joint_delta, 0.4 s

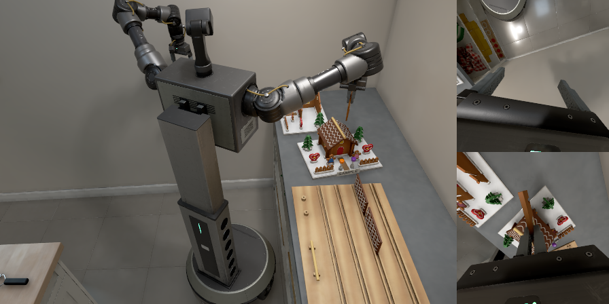R joints 113 46 -124 84 -75 17 -63, 560 -439 255, 0 -1 -100, 16 -99 1, 6. L joints -31 130 24 114 -63 25 139, 441 455 333, 0 0 -100, 0 100 0, 110. Torso joints 907. Base. Camera -828 -709 1189, 60 44 -67, 52 -85 -10

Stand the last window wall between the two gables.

R478381521458515527897497 L502500500499499502499500 T499
